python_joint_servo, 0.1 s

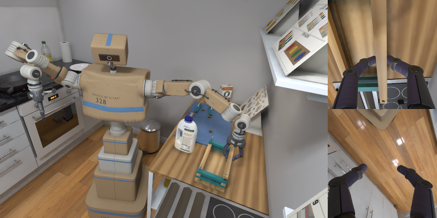R joints 152 46 -118 125 -83 43 124, 294 -311 257, 1 0 -100, 80 61 0, 62, tips 0 -40 146, 0 39 147. L joints -48 129 -28 50 -10 64 5, 314 730 117, 0 0 -100, 34 94 0, 15, tips 0 14 145, 0 -17 146. Torso joints 462. Base. Camera 1109 377 837, -87 -4 -50, -9 99 7
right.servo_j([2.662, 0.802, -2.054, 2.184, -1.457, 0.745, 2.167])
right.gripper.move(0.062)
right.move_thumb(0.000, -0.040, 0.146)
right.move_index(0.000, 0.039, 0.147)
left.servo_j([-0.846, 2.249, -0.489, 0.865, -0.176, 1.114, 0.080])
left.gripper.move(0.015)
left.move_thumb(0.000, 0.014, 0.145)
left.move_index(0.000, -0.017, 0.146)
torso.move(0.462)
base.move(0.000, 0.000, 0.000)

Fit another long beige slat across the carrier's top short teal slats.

left.servo_j([-0.894, 2.223, -0.450, 0.858, -0.161, 1.087, 0.088])
left.gripper.move(0.000)
left.move_thumb(0.000, -0.017, 0.127)
left.move_index(0.000, 0.030, 0.113)
